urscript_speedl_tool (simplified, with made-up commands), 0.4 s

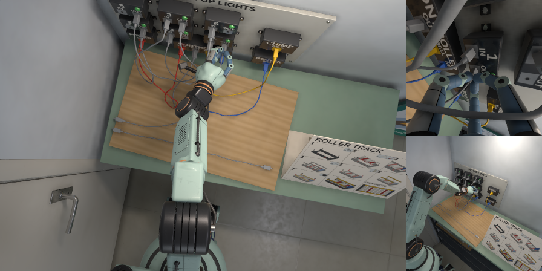R 81 932 341, 37 40 84, 63 -77 9, 4, tips 0 -12 145, 5 3 143, -10 7 145. Base. Camera 2015, 2 100 8, 100 -2 0

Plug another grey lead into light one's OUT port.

speedl(in_tool([-0.005, -0.007, -0.024, 0.00, 0.00, 0.00]), a=5)
rq_move(254)
set_thumb([0.000, 0.000, 0.000])
set_index([-0.004, -0.001, -0.001])
set_middle([0.000, 0.000, 0.000])
set_base([0.000, 0.000, 0.000])
